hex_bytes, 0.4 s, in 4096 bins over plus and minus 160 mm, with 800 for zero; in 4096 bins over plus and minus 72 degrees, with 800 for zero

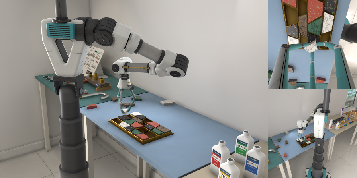R -53 682 1648, 0 100 0, -99 0 -12, 34, tips 0 -21 199, 19 12 199, -22 13 199. Base. Camera 752, 0 31 95, 100 0 0

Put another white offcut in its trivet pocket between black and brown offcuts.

C125138627FB7FE3D8E42800800800800800800800800800800800800
